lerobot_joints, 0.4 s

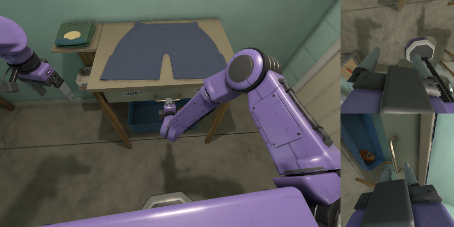R joints 100 -1 31 98 -132 -80 79, 570 -65 755, 88 -6 -48, 48 -3 88, 38. L joints 150 21 3 95 -6 -66 4, 524 331 960, 0 0 -100, -34 -94 0, 94. Torso joints 700. Base. Head -8 58. Camera 118 -9 1401, 53 -7 -85, -14 -99 0
{"right_j1.pos": 99.9, "right_j2.pos": -0.9, "right_j3.pos": 31.4, "right_j4.pos": 98.1, "right_j5.pos": -132.3, "right_j6.pos": -80.4, "right_j7.pos": 79.3, "right_grip.pos": 40, "left_j1.pos": 149.7, "left_j2.pos": 21.3, "left_j3.pos": 3.3, "left_j4.pos": 95.4, "left_j5.pos": -6.3, "left_j6.pos": -65.6, "left_j7.pos": 4.0, "left_grip.pos": 100, "t1.pos": 699.7, "forward.pos": 0.0, "left.pos": 0.0, "turn_left.pos": 0.0, "pan.pos": -7.9, "tilt.pos": 57.9}

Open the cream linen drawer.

{"right_j1.pos": 95.2, "right_j2.pos": -2.6, "right_j3.pos": 28.9, "right_j4.pos": 88.1, "right_j5.pos": -136.3, "right_j6.pos": -73.4, "right_j7.pos": 76.8, "right_grip.pos": 40, "left_j1.pos": 149.8, "left_j2.pos": 21.3, "left_j3.pos": 3.2, "left_j4.pos": 95.6, "left_j5.pos": -6.3, "left_j6.pos": -65.5, "left_j7.pos": 4.0, "left_grip.pos": 100, "t1.pos": 699.7, "forward.pos": 0.2, "left.pos": 0.0, "turn_left.pos": 0.0, "pan.pos": -7.9, "tilt.pos": 57.9}
